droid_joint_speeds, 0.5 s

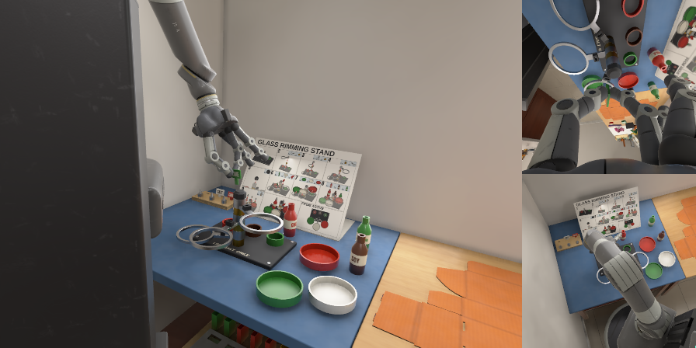R joints 7 23 -23 122 -37 54 33, 372 -286 251, -31 -31 -90, 53 -84 11, 0, tips 0 -13 176, 30 100 173, 0 10 178, -30 107 171. Torso joints 882. Base. Camera -484 -129 499, 92 -26 -29, -26 -96 5

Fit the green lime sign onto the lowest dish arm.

[0.10, 0.41, -0.07, -0.61, 0.32, 0.85, 0.26, 1.00, 0.000, 0.000, 0.000, 0.000, 0.000, 0.000, 0.000, 0.000, 0.000, 0.000, 0.000, 0.000, 0.000, 0.000, 0.000, 0.000]
